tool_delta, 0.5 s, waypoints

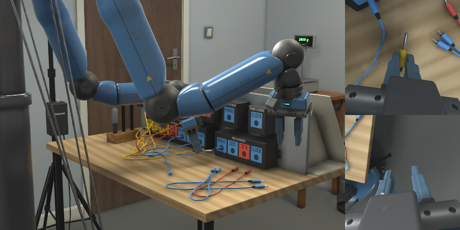R 299 289 1193, 12 97 23, 89 0 -45, 34. L 91 440 1667, 34 94 3, 7 1 -100, 14. Base. Camera 500, 0 19 98, 100 0 0

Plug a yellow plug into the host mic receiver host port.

R499499499500500500500 L356541395517499453486 B500500500
